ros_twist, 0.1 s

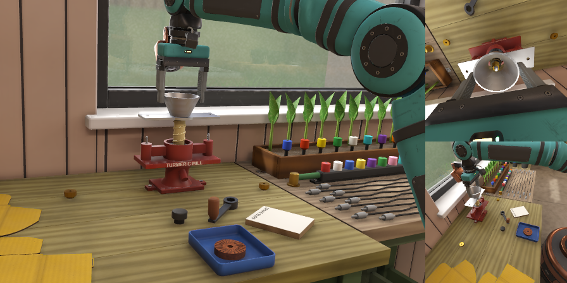R 853 248 218, 0 0 -100, -14 99 0, 89. Camera -184 552 372, 91 -34 -23, -34 -94 7

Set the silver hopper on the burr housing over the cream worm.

twist: {linear: {x: -0.007, y: -0.001, z: -0.103}, angular: {x: 0.00, y: 0.00, z: 0.00}}
gripper: {position: 0.086}
